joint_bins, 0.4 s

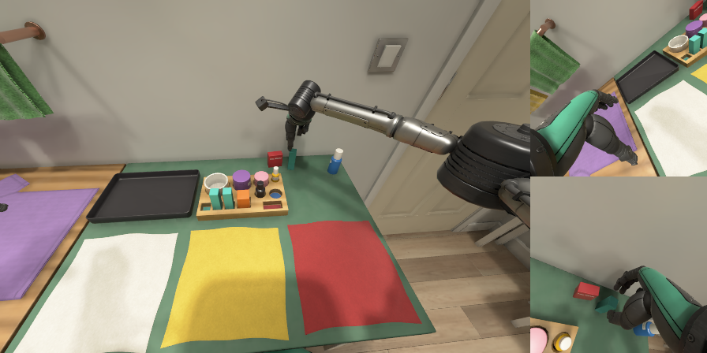R joints 92 29 -87 71 51 -67 62, 693 -146 908, 3 0 -100, 98 -21 3, 40, tips 15 19 125, 23 74 125, 6 75 125, -10 40 66, -21 39 60. L joints 107 125 -83 136 89 -67 11, 330 432 1010, -1 1 -100, -100 0 1, 96, tips 15 12 123, 21 -106 124, 4 -106 125, -13 -107 122, -28 -104 102. Torso joints 228. Base. Head -5 36. Camera 149 -8 1282, 71 -7 -70, -9 -100 1

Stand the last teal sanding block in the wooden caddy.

121 126 120 116 125 144 130 107 128 128 128 128 128 128 128 128 128 128 128 128 128 128 128 128 128 128 128 128 128 128 255 128 128 128 128 128 128 128 128 128 128 128 128 128 128 128 128 128 128 128 128 128
